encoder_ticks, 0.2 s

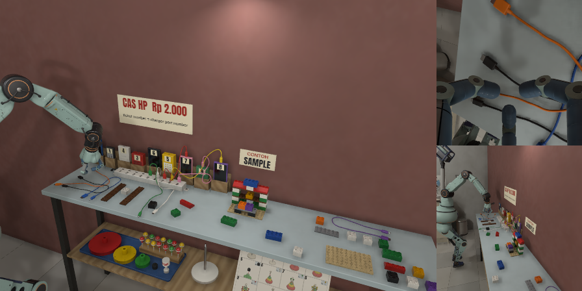R joints 43 39 94 36 54 51, 430 -278 67, 19 35 -92, -43 -81 -40, 26, tips 0 -21 132, 19 11 133, -18 10 133. Torso joints 282. Base. Camera -858 -1116 829, 91 13 -39, 15 -99 4
2532,2487,3119,2454,2658,2627,26,0,-21,132,19,11,133,-18,10,133,282,0,0,2048

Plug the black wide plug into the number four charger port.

2532,2488,3118,2454,2659,2627,26,0,-21,132,19,11,133,-19,10,132,282,4,23,2048
